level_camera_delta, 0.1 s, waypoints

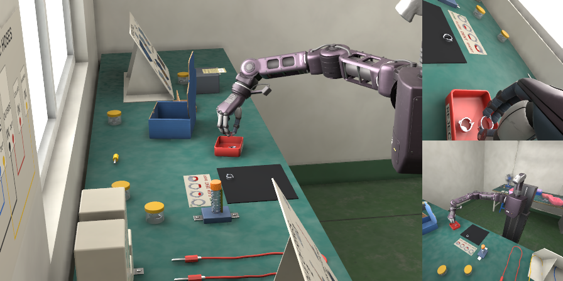R 46 759 1991, 0 100 1, -80 0 -60, 15, tips 12 24 105, 20 52 106, 5 51 105, -9 35 50, -18 35 45. Base. Camera 819, -1 37 93, 100 2 0

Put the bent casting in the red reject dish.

R500525500500500500486t500507498i499496499m500498499r501499501l500500500 B500500500
